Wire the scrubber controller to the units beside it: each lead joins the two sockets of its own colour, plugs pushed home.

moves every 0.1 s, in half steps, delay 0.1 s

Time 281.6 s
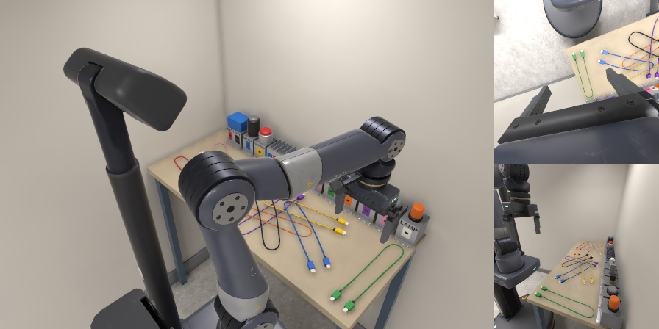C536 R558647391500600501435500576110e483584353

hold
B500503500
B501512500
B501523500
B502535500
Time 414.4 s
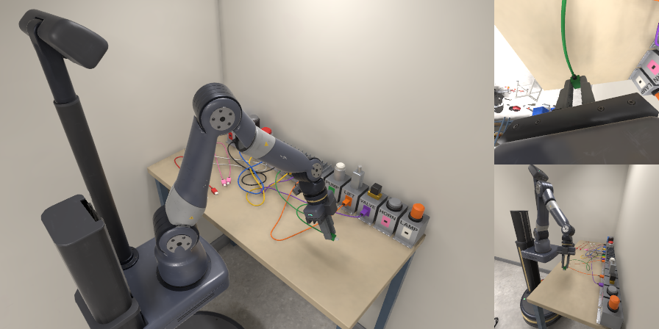C536 R557702437537591479548501588017e478591431

R508496586502436499500
R508500586500436500500
R508504586501438502500
R508506586501438502500
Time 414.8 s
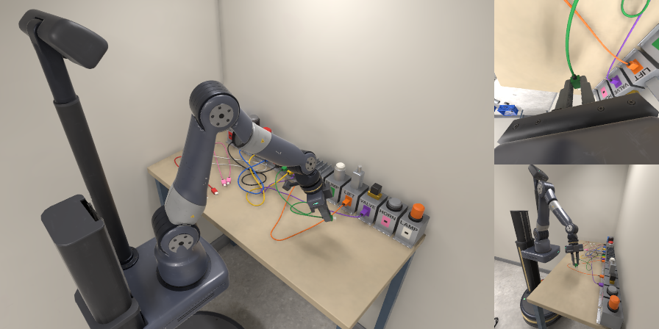C536 R559702456542591498504501600017e478591434

R510510584503436500500
R510514584502436499500
R507518581500438500500
R509522583500438500500
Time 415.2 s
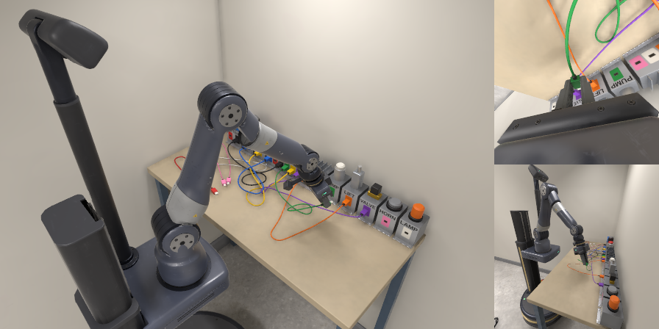C536 R561705474538591517458500591017e483594438

R514532589501448502500
R517542589501464502500
R514542570500478500500
R513538545502486499500
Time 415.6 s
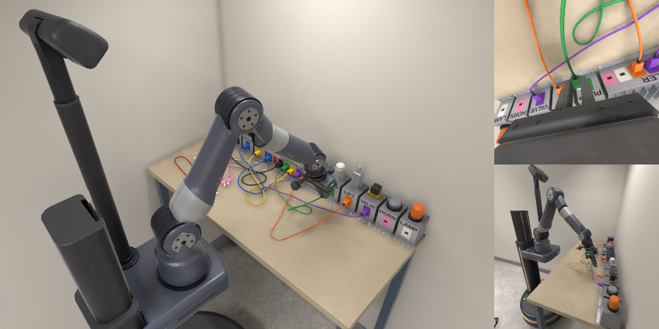C536 R565713493531591527434500575017e493602447

R510532523
R508524509
R504514502
hold
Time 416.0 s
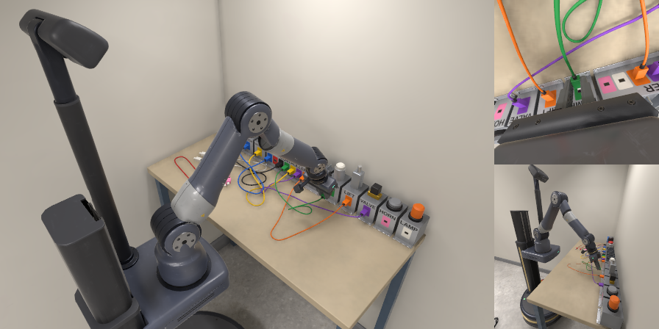C536 R567718496531591529432500573017e497606450

hold
R499498498
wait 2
R503498500499498498500
R505498503500498497500
R507498505
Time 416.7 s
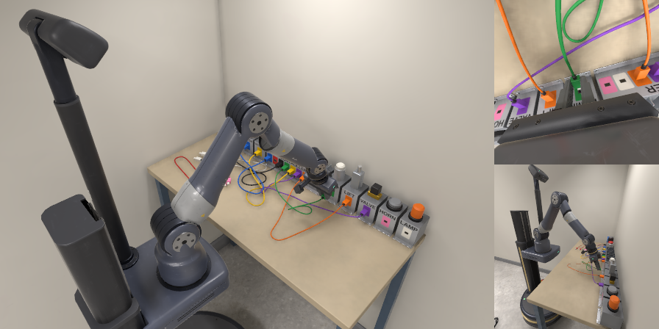C536 R567718496531591529431501572017e497606450

R507498505
R508498506
R505498506
R505498506
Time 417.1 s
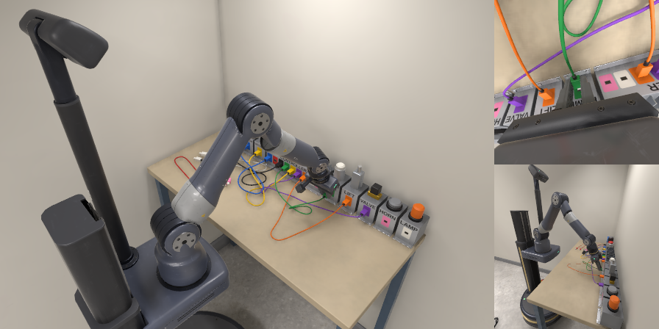C536 R569718498531590529431501572017e498607451

R508498506
R509498508
R512498511
R515498514
